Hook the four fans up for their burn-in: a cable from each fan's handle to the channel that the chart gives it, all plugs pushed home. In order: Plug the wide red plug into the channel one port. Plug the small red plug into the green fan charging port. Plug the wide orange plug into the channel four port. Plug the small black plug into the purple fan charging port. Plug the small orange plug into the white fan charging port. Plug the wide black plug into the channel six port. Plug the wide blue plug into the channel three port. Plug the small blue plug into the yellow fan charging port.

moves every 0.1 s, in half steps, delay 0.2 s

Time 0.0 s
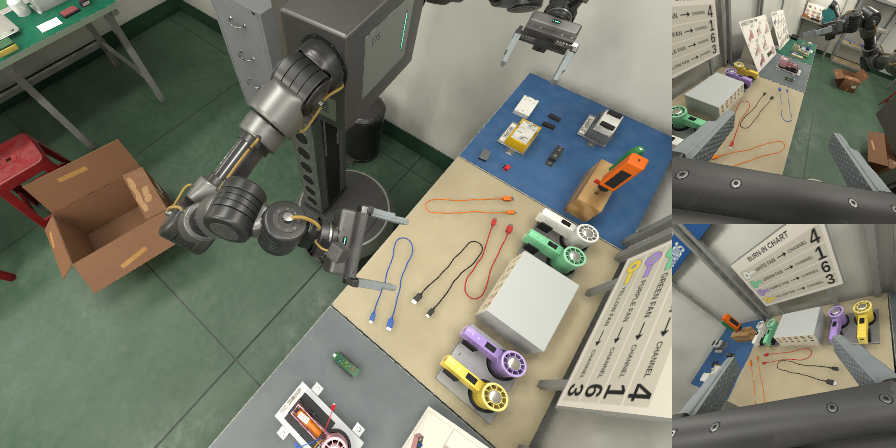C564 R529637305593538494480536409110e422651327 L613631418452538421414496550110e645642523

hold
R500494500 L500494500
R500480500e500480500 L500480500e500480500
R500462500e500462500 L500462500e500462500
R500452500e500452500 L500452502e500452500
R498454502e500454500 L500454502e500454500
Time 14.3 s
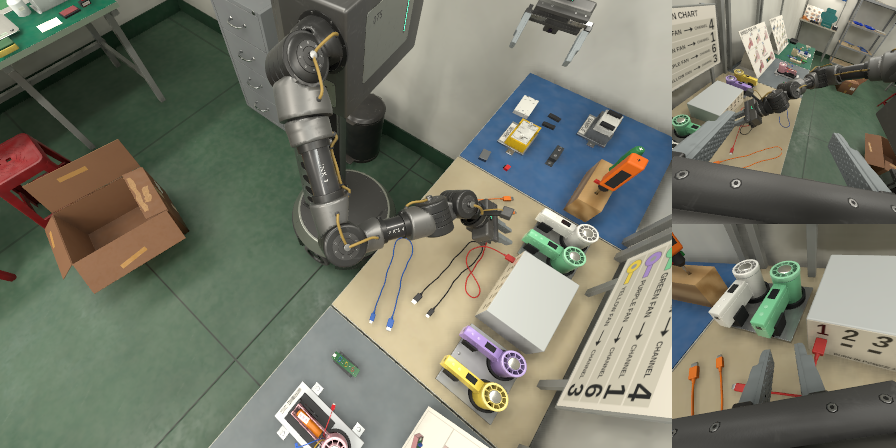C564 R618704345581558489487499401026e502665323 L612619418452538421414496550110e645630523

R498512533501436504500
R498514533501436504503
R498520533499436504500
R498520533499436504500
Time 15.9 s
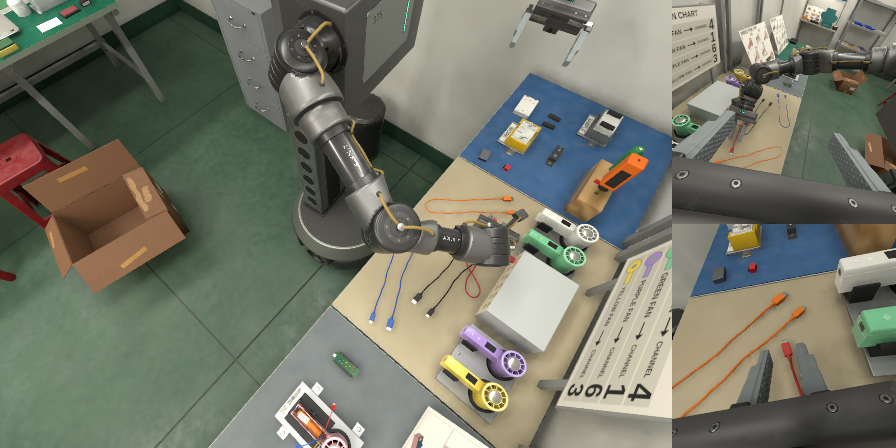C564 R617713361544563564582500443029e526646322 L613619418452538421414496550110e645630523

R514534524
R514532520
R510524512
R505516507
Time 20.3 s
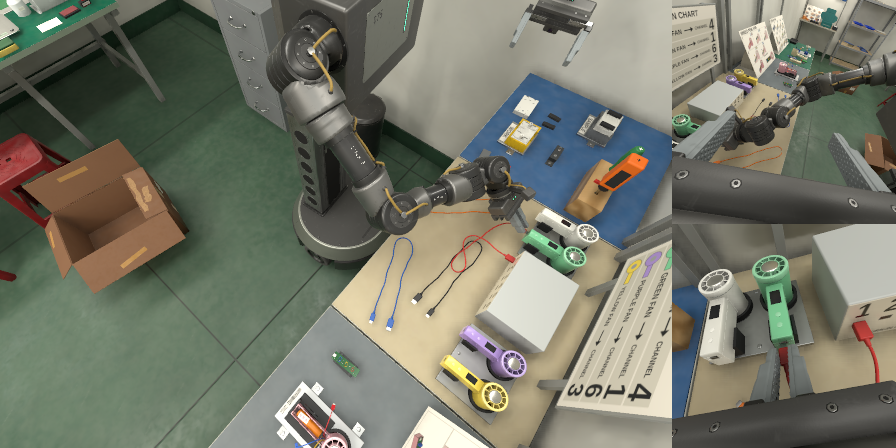C564 R633709352560563450436500423011e532668344 L613619418452538421414496550110e645630523

R514500487
R516500485
R519500482
R519500482
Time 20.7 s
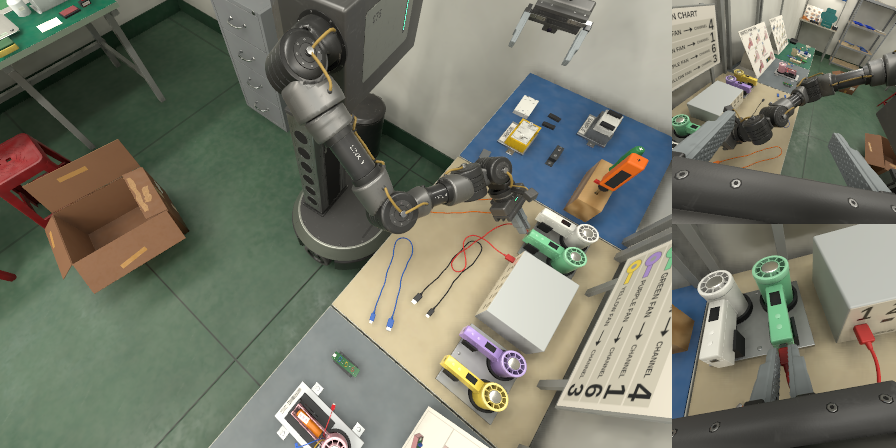C564 R634709352559563450436500423011e532668345 L612619418452538421414497550110e644630523

R502502498500500500500
R502504498500500498500
hold
R502500498
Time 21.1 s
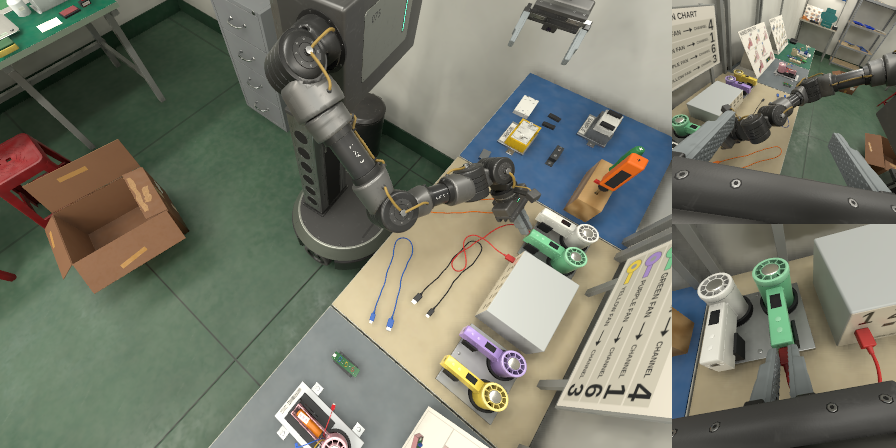C564 R635709351559564450436500423011e532668345 L612619418452538421414497550110e644630523

hold
hold
R498500500
R496498503498500498510
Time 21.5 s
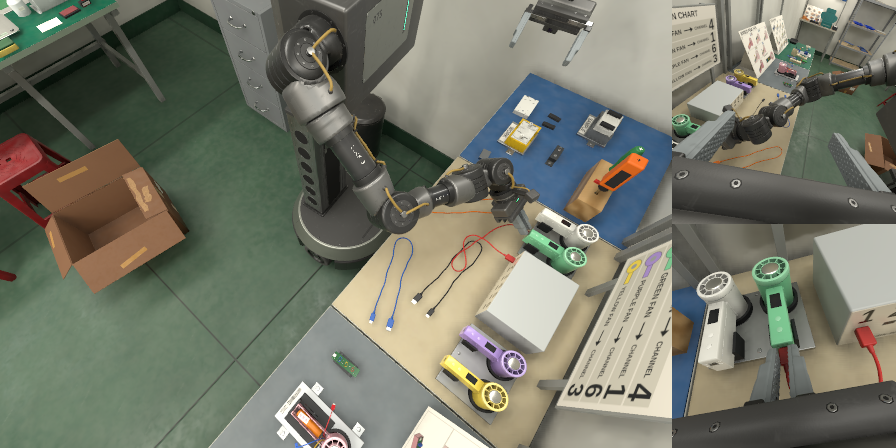C564 R634709351559563450436500423011e532668344 L612619418452538421414496550110e645630523

R495498505498500500507
R495498505500500500500
R498500502
R498500500 L500500500500500500460
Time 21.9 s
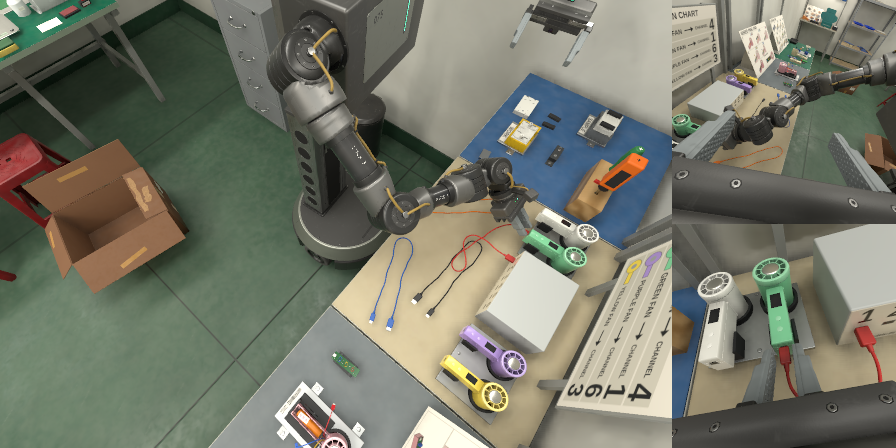C564 R634709351560563450436499423018e532667344 L613619418452538421414496550110e645630523

R494490503 L500500500500500500460
R489478508500500500503 L500500500500500500460
R484456515500490500500
R483442521500478500505 L498500500500500500460
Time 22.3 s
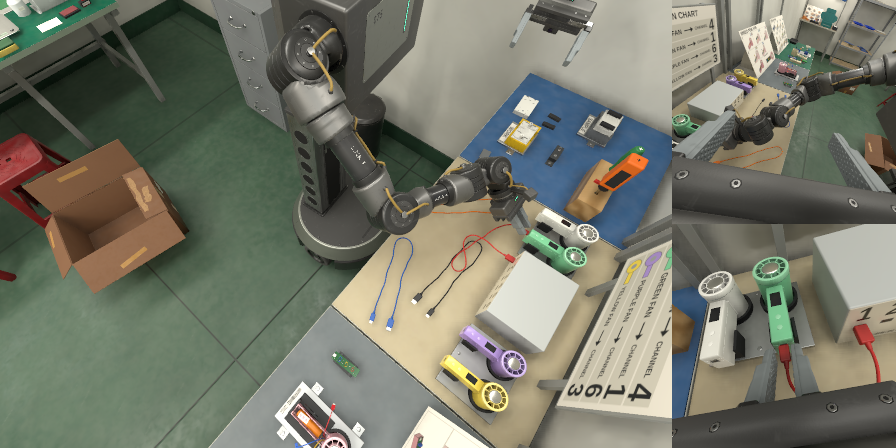C564 R633709352560563450436500423018e532667344 L613619418452538421414496550109e644630523

R491434518500458498500 L498500500500500500460
R501434514498444498506 L500500498500500500463
R502436512497436496500
R502438512499434496506
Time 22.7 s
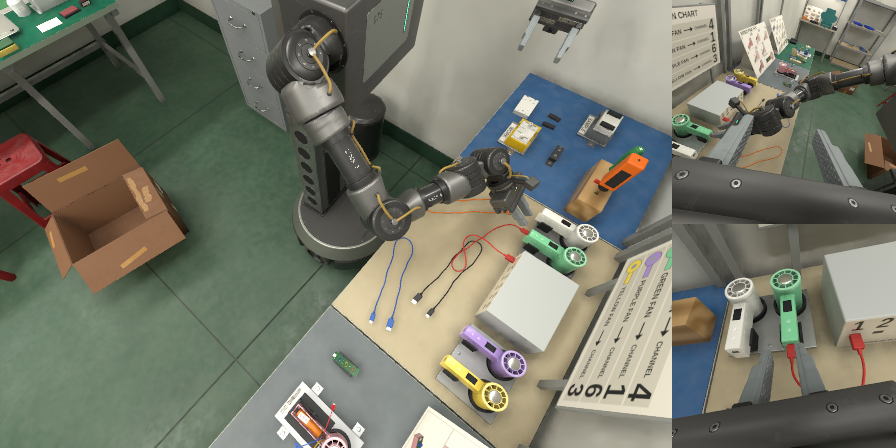C564 R631698356567563460448500414026e526669341 L613619418452538421414496550067e644630523

R498438513499434496500
R496434513502434498505
R494434513502438498500
R494434511502442500500
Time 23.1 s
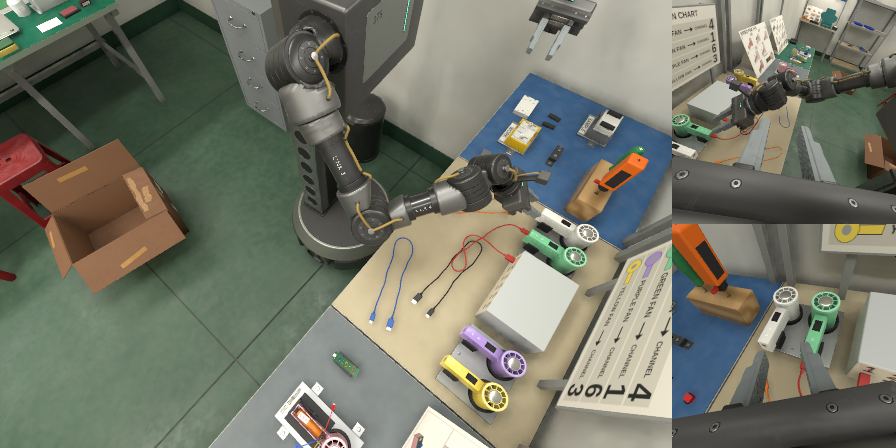C564 R631685358579560492491499400038e520674342 L613619418452538421414496550033e644630523

R494446511502454500500
R495462507502468500500
R497482505
R498494502500494500500
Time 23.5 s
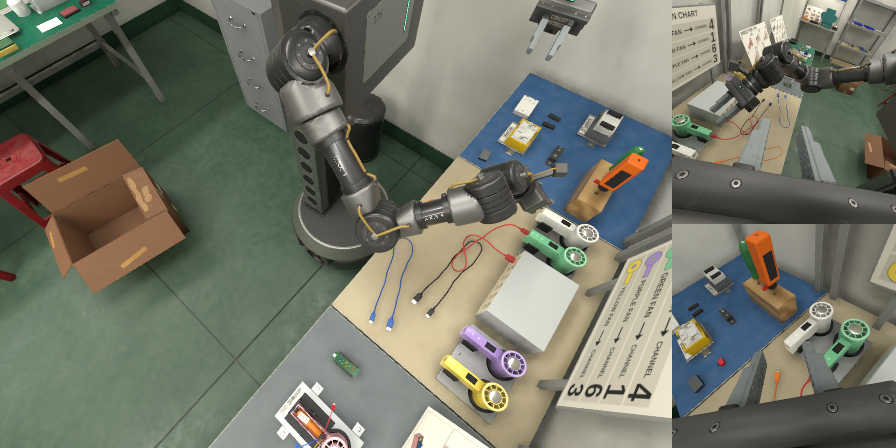C564 R630673360577559523529499404043e524663333 L613619418452538421414496550033e644630523

hold
hold
hold
B500500497
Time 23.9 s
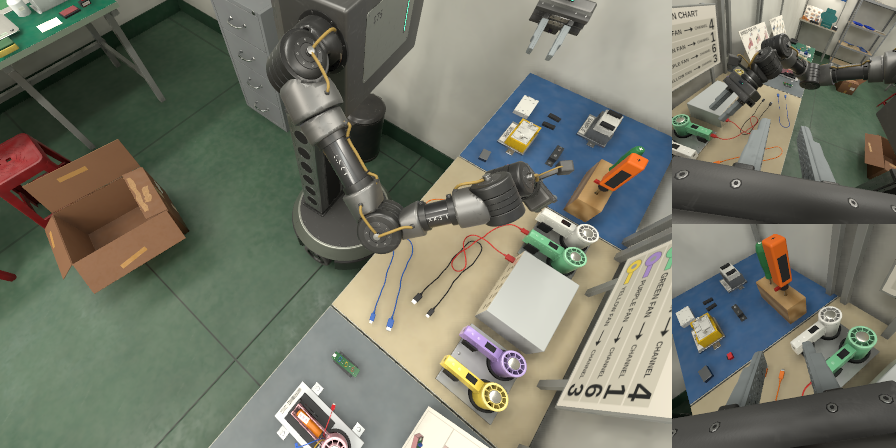C564 R629671361575559529536500407043e525660331 L613619418452538421414496550033e645630523

B500500491
B500500483
B500500476
B500500470
L498500498 B500500464
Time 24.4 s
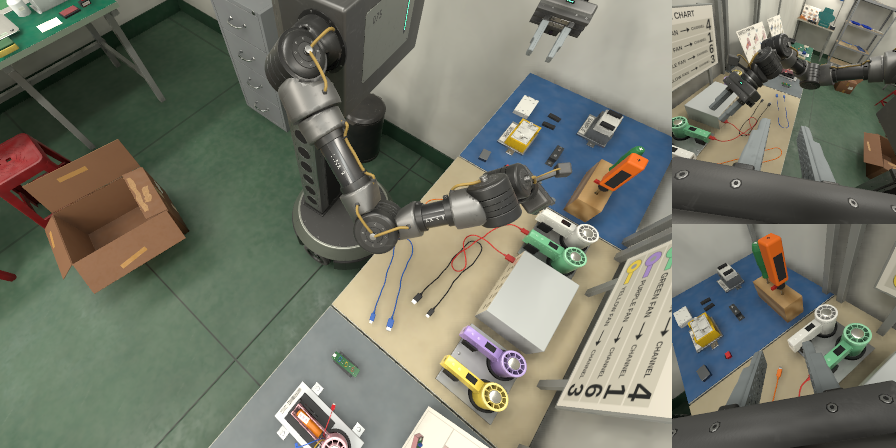C564 R627671358576559527534500406043e522660331 L612619415450538422415496552033e646630519

R498500498 B500500459
B500500453
L498498498 B500500446
B500500440
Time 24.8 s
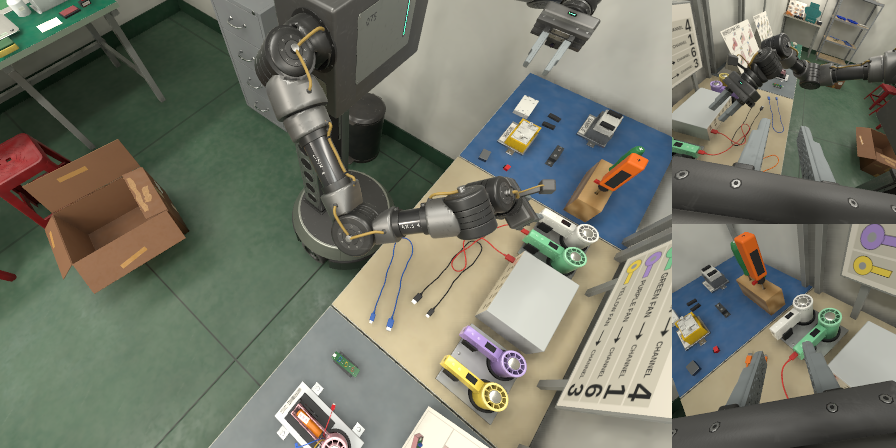C564 R616671346578559519524500403043e509660329 L607619405443538427420496561033e651630505

B500500436
R498498498 B500500432
B500500429
B500500424
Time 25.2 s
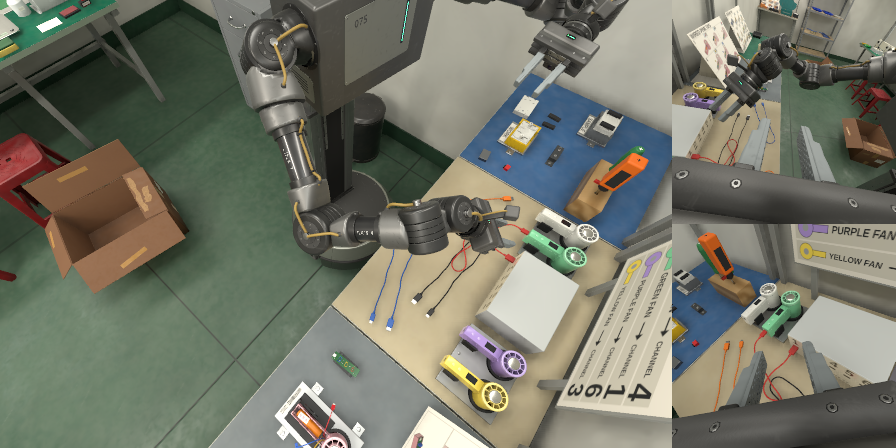C564 R595671328581559506507500400043e487660330 L596619388431538438432496573033e657630479

B500500420
R498500498 L498500498 B500500418
B500500415
B500500414
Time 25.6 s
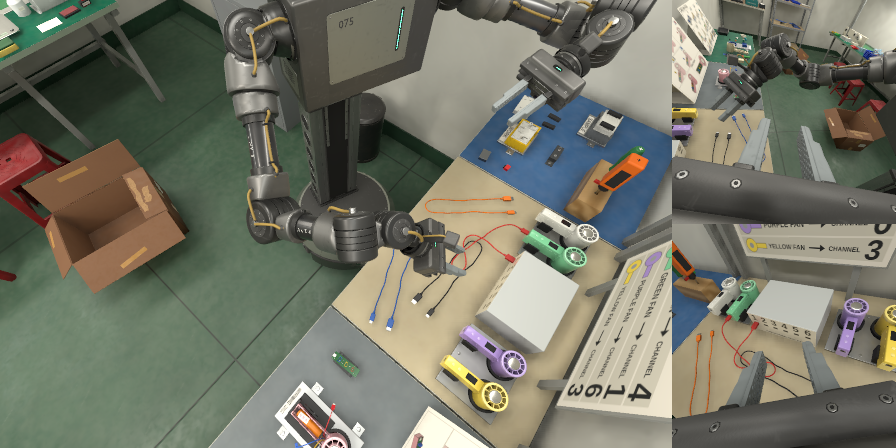C564 R565670311580559488486500401043e460660336 L579619369420538454449496586033e658630445

B500500411
B500500411
B500500412
B500500412
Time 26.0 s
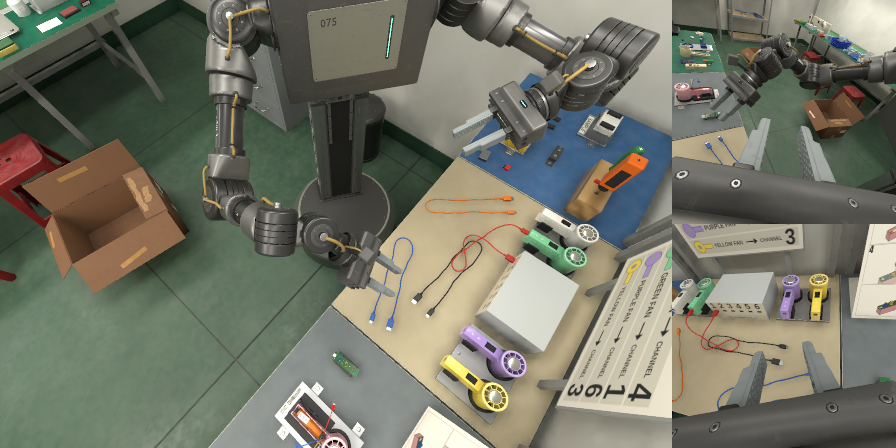C564 R526670300574559469461500408043e431660351 L554619353411538476473496596033e650630406

B500500412
B500500414
B500500417
B500500420
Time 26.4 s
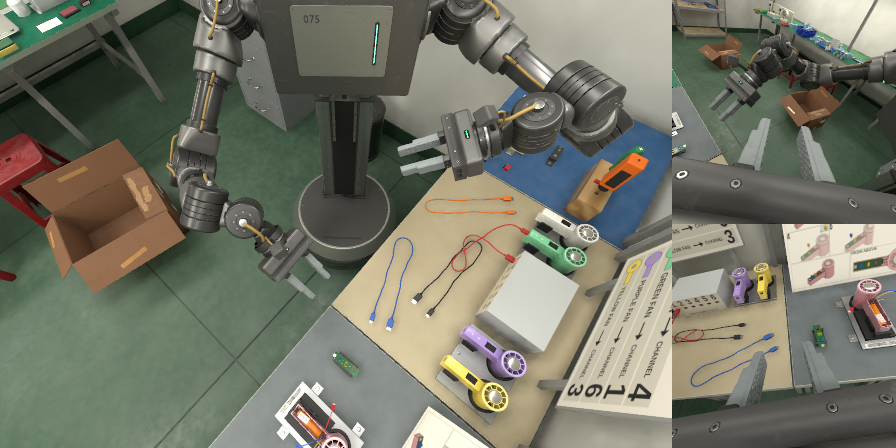C564 R485671300564559451439500421043e406660373 L525619343408538500498496600033e632630370

B500500420
B500500424
B500500428
B500500432
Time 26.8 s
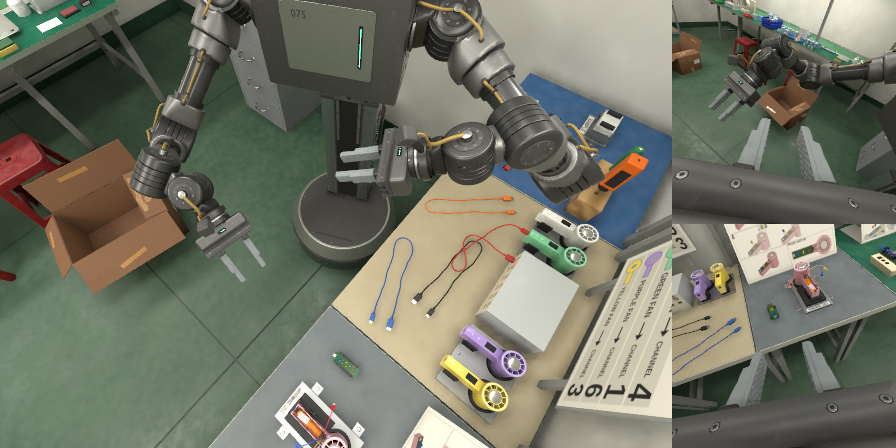C564 R449670308551559437422500437043e389660399 L498619341410538521522496598033e607630343

B500500437
B500500442
R502500500 B500500448
R502500500 L502500500 B500500455
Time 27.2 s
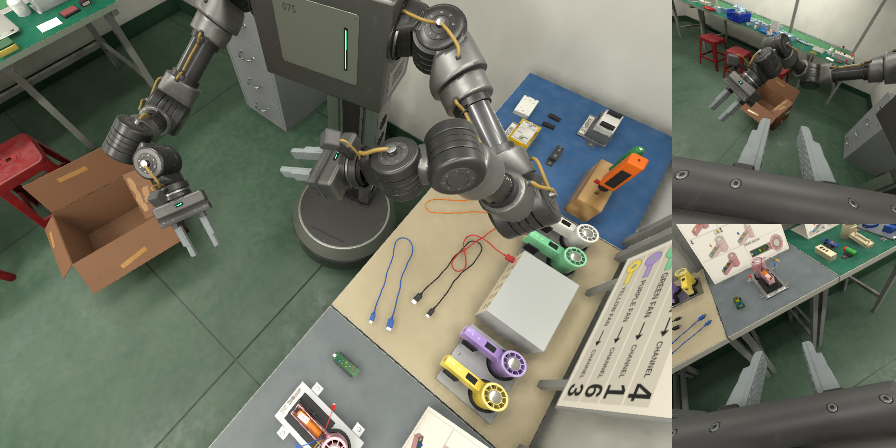C564 R420670322537559428411500454043e379660422 L475619345416538539541496591033e583630324

B500500460
B500500466
B500500473
R502500500 B500500479
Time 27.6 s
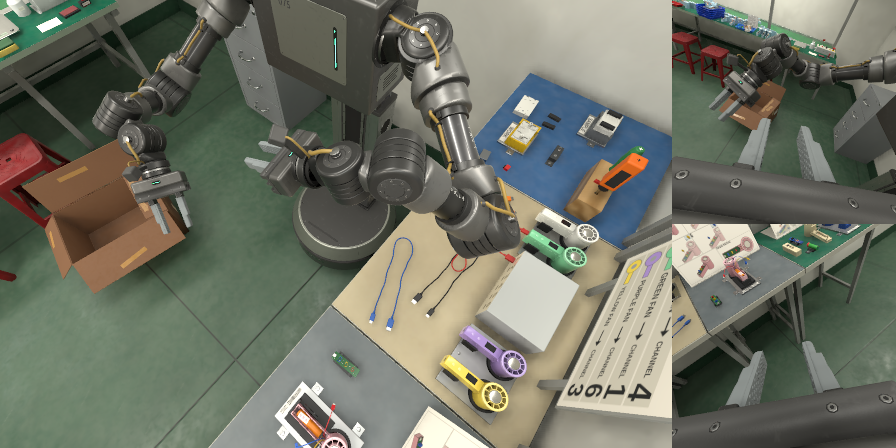C564 R402671335527559424406500467043e375660440 L459619350422538550553496585033e563630315

L502500500 B500500486
R504500497 L504500499 B500500492
B503500498
B511500500
